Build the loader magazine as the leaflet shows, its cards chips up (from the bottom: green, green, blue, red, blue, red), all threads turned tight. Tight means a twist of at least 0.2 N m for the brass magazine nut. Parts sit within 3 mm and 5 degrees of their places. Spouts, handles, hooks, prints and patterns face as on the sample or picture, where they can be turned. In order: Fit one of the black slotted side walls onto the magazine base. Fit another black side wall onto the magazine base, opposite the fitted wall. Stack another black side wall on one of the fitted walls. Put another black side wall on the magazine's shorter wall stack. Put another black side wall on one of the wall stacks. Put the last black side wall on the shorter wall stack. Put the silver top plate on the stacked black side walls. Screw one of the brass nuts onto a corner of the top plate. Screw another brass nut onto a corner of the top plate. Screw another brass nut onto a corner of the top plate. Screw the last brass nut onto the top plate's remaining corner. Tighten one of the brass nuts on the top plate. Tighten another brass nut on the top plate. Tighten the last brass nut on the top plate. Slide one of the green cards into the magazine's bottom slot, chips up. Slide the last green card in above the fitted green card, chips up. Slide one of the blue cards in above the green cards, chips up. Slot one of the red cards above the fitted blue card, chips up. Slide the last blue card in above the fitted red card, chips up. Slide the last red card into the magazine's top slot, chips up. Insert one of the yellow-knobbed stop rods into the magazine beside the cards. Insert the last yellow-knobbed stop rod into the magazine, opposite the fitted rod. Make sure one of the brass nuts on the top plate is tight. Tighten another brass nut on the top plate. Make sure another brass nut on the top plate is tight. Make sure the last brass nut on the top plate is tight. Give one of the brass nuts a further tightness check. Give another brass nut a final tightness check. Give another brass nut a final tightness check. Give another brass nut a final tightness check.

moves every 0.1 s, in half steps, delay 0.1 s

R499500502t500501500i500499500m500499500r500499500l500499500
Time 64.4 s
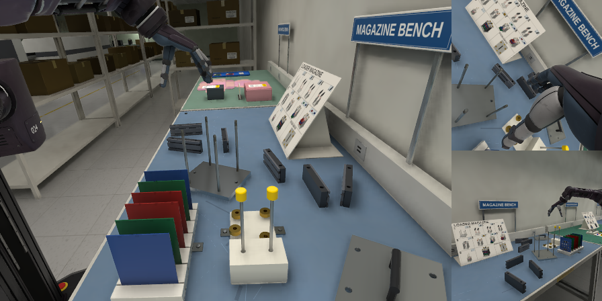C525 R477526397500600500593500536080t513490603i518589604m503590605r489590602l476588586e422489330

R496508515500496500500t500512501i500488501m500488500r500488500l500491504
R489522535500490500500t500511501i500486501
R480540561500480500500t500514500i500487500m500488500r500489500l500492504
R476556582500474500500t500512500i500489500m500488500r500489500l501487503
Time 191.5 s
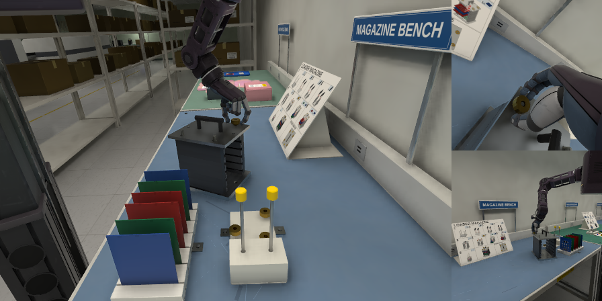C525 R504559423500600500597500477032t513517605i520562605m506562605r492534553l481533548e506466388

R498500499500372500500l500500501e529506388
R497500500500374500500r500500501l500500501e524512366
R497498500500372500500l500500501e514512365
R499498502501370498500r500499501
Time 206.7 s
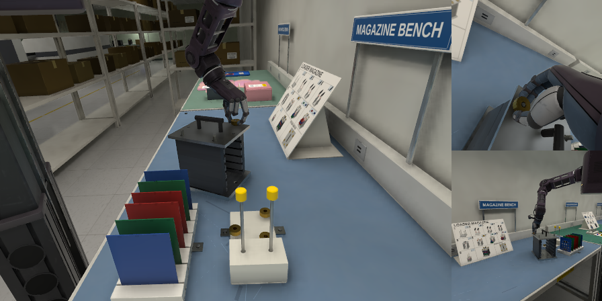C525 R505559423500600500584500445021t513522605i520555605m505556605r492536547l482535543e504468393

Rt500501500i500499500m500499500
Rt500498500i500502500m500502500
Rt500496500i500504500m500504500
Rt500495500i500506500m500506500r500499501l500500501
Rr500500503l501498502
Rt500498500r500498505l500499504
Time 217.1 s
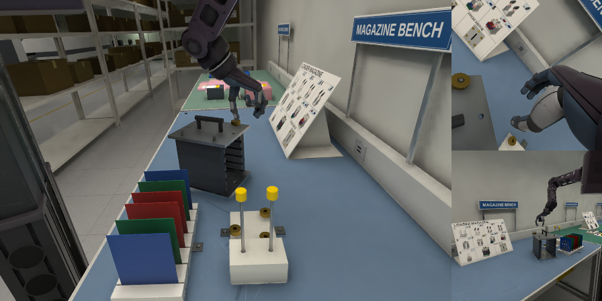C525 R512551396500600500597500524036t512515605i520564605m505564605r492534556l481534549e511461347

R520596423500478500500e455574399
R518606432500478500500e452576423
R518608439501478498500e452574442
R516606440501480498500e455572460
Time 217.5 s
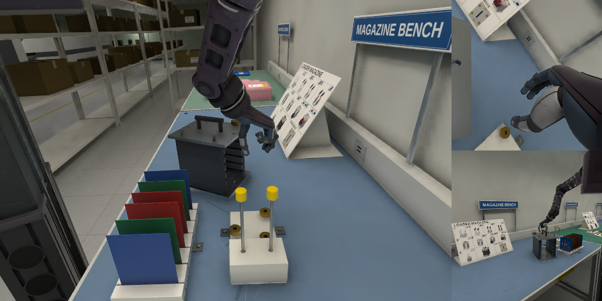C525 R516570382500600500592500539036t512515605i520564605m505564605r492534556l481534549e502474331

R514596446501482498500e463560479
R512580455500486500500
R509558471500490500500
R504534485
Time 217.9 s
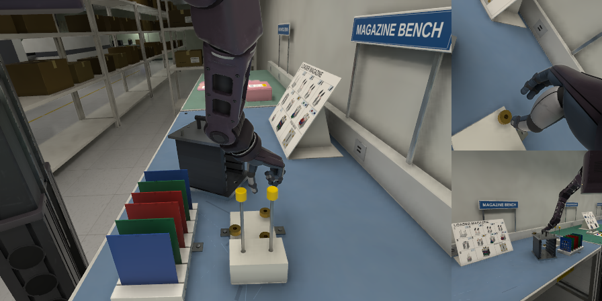C525 R518586373500600500588500548036t512515605i520564605m505564605r492534556l481534549e497484328

hold
hold
R499498502
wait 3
R500498503
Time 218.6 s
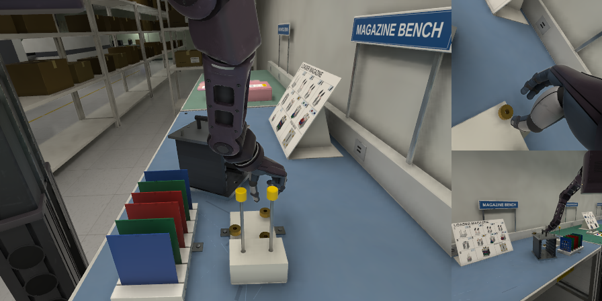C525 R519588372501600500587499548036t512515605i520564605m505564605r492534556l481534549e496485329

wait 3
R497514503500498500500
R496528502
R496546502
R499552502
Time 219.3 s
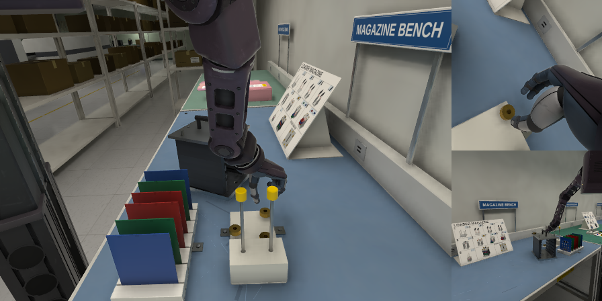C525 R519591373500600500587499549036t512515605i520564605m505564605r492534556l481534549e495489331

R499550502
R499536502
R499520502
Re502504510
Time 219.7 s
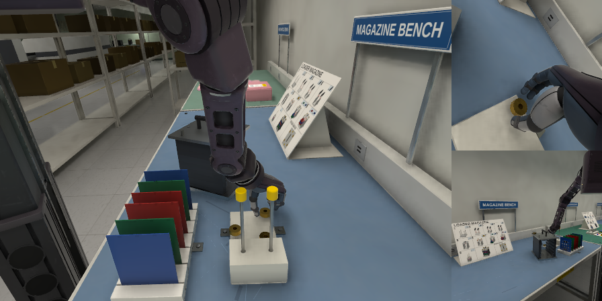C525 R519600373500600500587500549036t512515605i520564605m505564605r492534556l481534549e492495334

hold
hold
hold
Rt500506500i500495500m500495500l501499501
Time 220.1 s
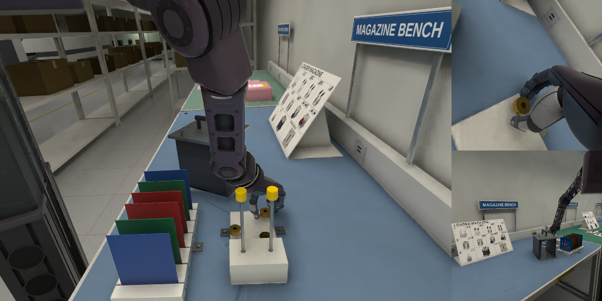C525 R519600373500600500587499549036t512515605i520564605m505564605r492534556l481534549e493495335

hold
Ri500495500m500495500
Rt500505500i500495500m500495500
Rt500505500i500495500m500495500
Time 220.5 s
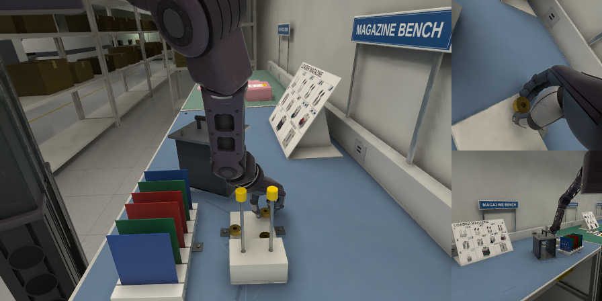C525 R519600373500600500587499549024t512521605i520558605m505558605r492534556l482533550e493495335

Rt500505500i500495500m500494500
Rt501504499i500498499m500498499
Rt501512496i499495498m500495497r500500498l500500498
Rt502520493i498491497m500492496
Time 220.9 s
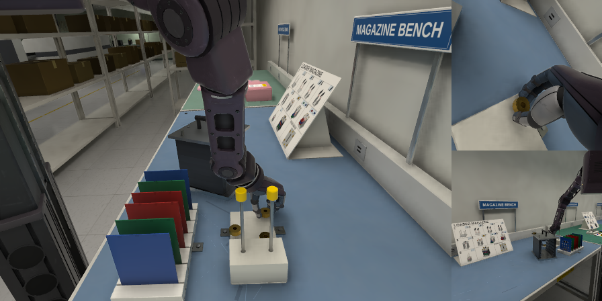C525 R519600373500600500587499549021t513522605i520556605m505555605r492534555l482533550e493495335

Rt502522492i498489497m500491496r500500497l501500498
Rt502520493m499490496l501500498
Rr500500498
Rr500500498l500500498
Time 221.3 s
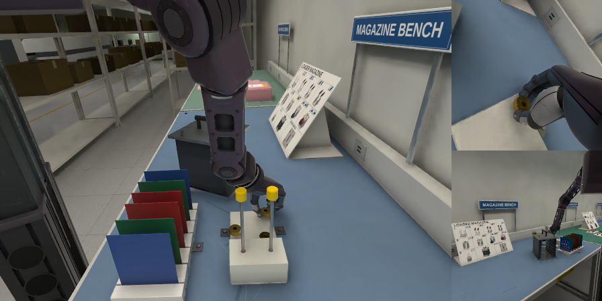C525 R519600373500600500587499549019t513524604i520556605m504555605r492534552l483533547e493495335

Rr500500498l500500498
hold
Rt501519494r500500498l500500498
Re487508484
Re474514472
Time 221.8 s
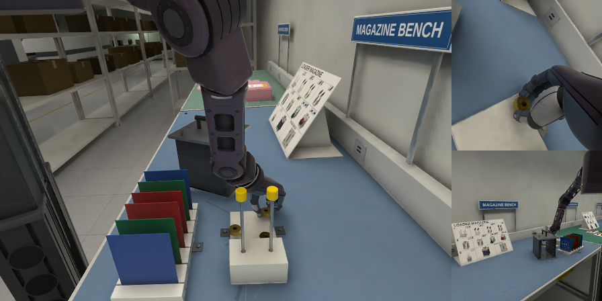C525 R519600373500600500587500549019t513524604i520556605m504555605r492533550l482533544e492495334

Rr500501498l500501499e466520466
Re465520470
Re464522472
Re462522476
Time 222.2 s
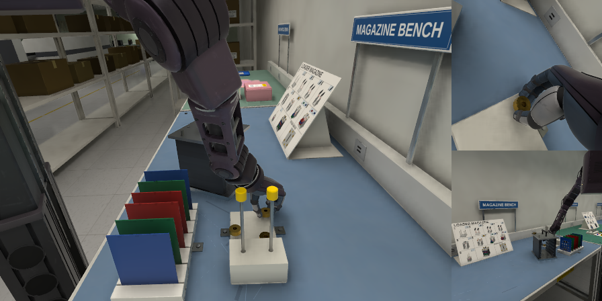C525 R519600373500600500587500549019t513523604i520556605m504555605r492534548l482534543e486499329

Re463522479
Rt500520494m501491497r500501499l500501499e463522482
Re463522485
Re462522489
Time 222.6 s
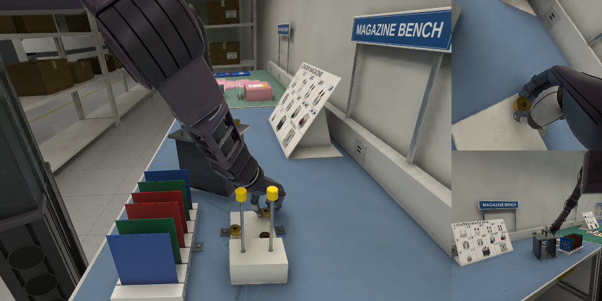C525 R519600373500600500587500549019t512523604i520556605m505555605r492535547l482535543e479503325

Re461522491
Re461522493
Re463524495
Re463522497
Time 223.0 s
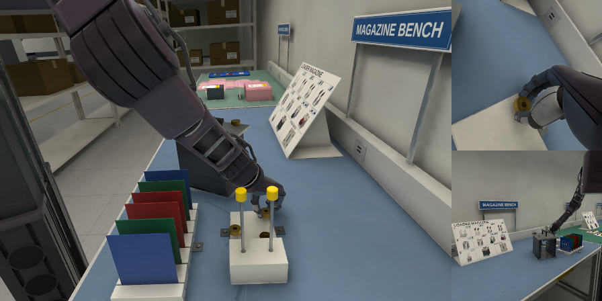C525 R519600373500600500587500549019t511523604i520556605m506555605r492535547l482535542e472507324

Rt503520493m499490496r499501500e463522500
R500496503e466520500
R499480502e479504488
R497456503500498500500e498484472
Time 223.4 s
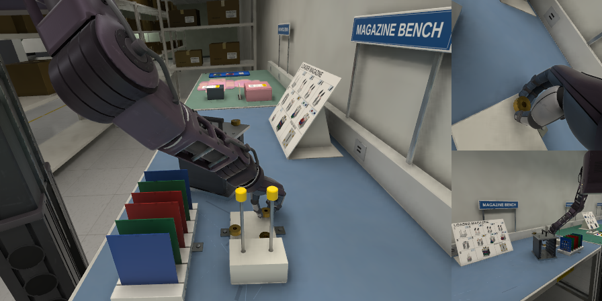C525 R518599373500600500587500549019t511524604i520556605m505555605r491536547l482535542e466510323

R498424506498490499500
R495404512500476500500
R489386525500452500500
R482382534500430500500
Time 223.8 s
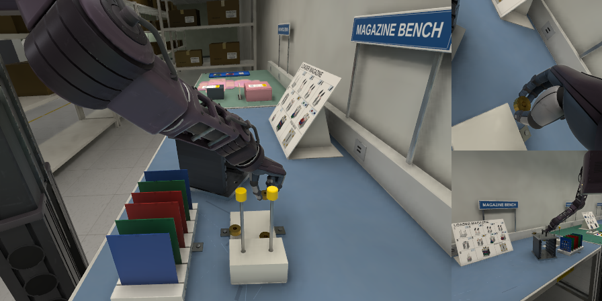C525 R518583375501600500579499561019t512524604i520556605m505555605r491536547l482535542e472499314

R478386539499420502500
R476394538499418502500
R476400538500420503500
R476404538499418502500
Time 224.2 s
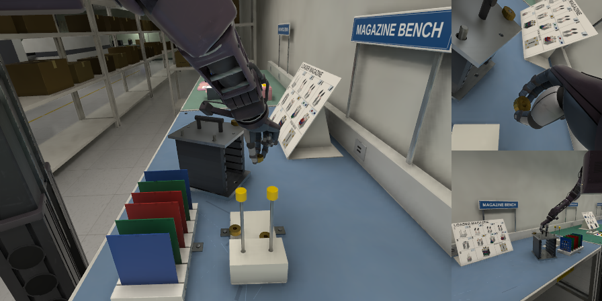C525 R514562382501600499538500593019t512524604i520556605m505555605r491536547l482535542e487478311

R474408543500418500500
R465414560502408501500
R455422578502400501500
R446442595500394503500
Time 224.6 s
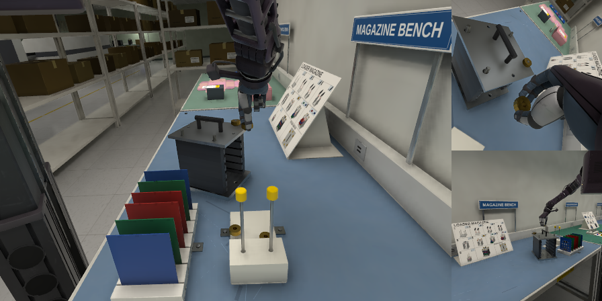C525 R508547391501600500482500598019t512524604i520556605m505555605r491536547l482535542e495470315

R441462607499394502500
R439484613499398502500t504519494e558532630
R436500616500400500500e550534649
R436514613500402500500e535534663
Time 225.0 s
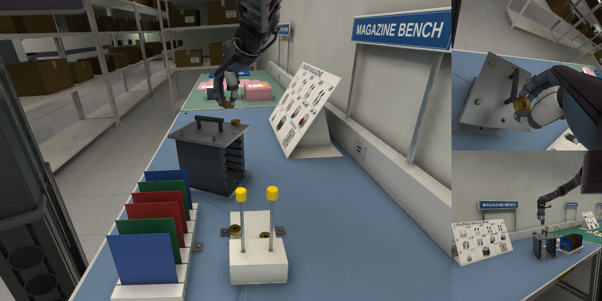C525 R497542411500600499424501565019t513524604i520556605m505555605r491536547l482535542e505475338

R436522610500404500500e517534672
R438528605500408500500t500520493i498488496e504522676
R444530591500420500500e493504664
R460534563500442500500e486494625
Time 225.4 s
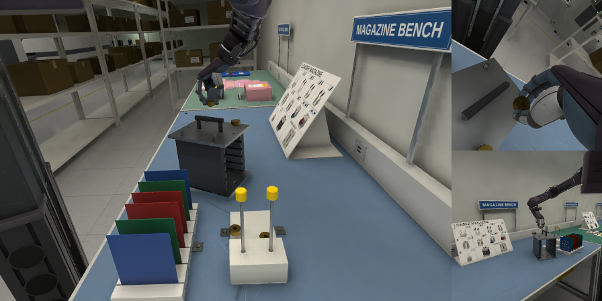C525 R485547431500600499401500511019t513523604i520556605m505555605r491536547l482535542e506480371

R478530536500466500500e487492581
R491518514
R495508503501496498500
hold
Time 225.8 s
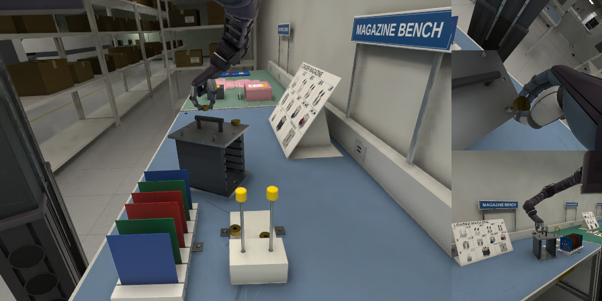C525 R483551436500600499400500495019t513523604i520555605m505555605r491536547l482535542e505479381

hold
hold
hold
hold
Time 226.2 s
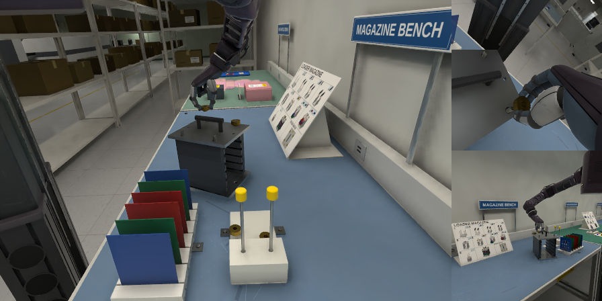C525 R483551436500600500400500495019t513523604i520555605m505555605r491536547l482535542e505479381

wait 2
R496512499
R496526499
R496530499
R497522500
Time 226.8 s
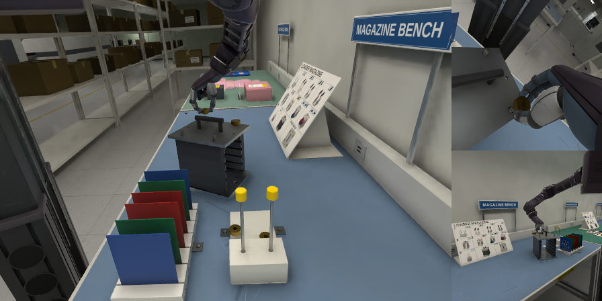C525 R482555435500600499400500496019t513523604i520555605m505555605r491536547l482535542e503481381

hold
R497504500
hold
Rt500520493i499489497
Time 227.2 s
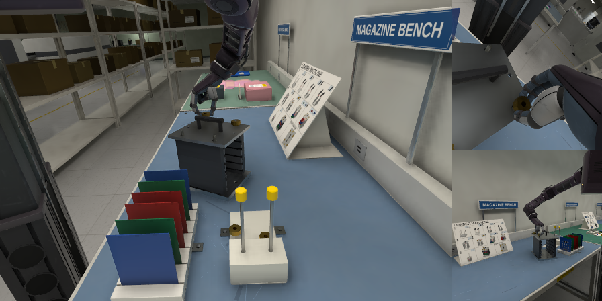C525 R482557435500600499400500495019t513523604i520555605m505555605r491536547l482535542e503482382

hold
R497500500
R497506500
R497510500
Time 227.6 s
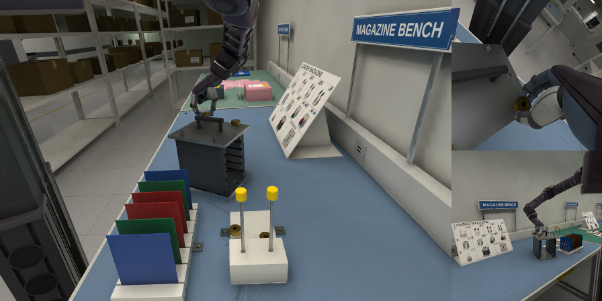C525 R482557435500600499400500496018t511523604i521555605m505555605r491536547l482535542e503482382

R496512502
R496508502
hold
R496500502
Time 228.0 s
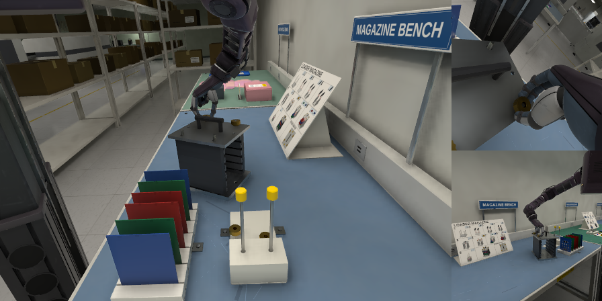C525 R483559435500600500400500496018t511523604i521554605m505555605r491536547l482535542e502484382

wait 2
Rt503518494i498492497m500493497e503492503
Rt502516495e505484510
Rt502515496i498493498m500494498e507476514
R496500502500512500500t502514496i499494498m501495498
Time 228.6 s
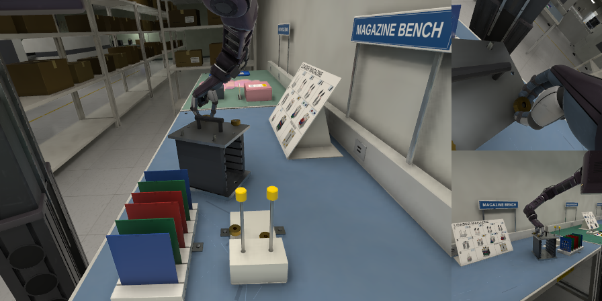C525 R482559435500600499400500495019t511522604i520554605m505554605r491536547l482535542e503481383

R497500500501534498500
R497500500501566498500t502514496
R497500500501598498500t502513497m500496499
R497500500502606501500i498494499e519486422
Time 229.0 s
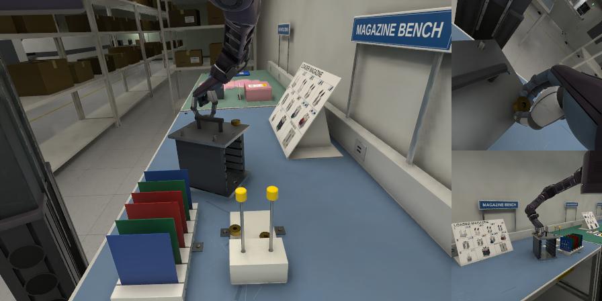C525 R482559435501600500403501523020t511522604i520555605m506555605r491536547l482535542e506480375

R497500500502594501500
R497500500500580500500
R499502502498572499500t503513497m499495498
R497500500500562500500e516444519
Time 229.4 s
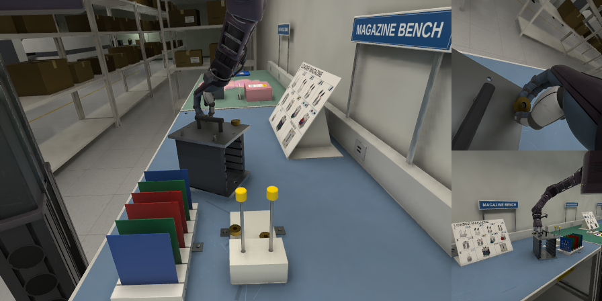C525 R482559435501600500433501574020t511522604i520555605m506555605r491536547l482535542e509474368

R494500500502550501500
R494500500500542503500
R494500500500540503500
R497500500500542500500t505513497
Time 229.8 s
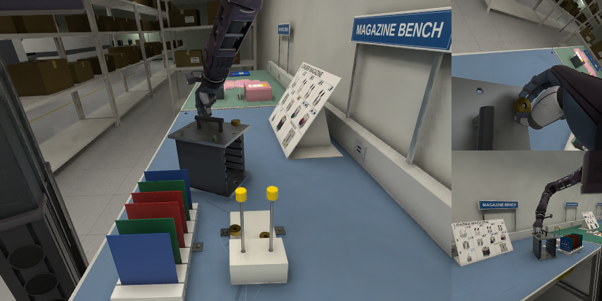C525 R482559435500600500460500592020t510522605i519555605m505555605r491536547l482535542e508476363

R496500502500544497500
R496502502498564499500
R496502502498594499500e433604446
R497502500500620500500
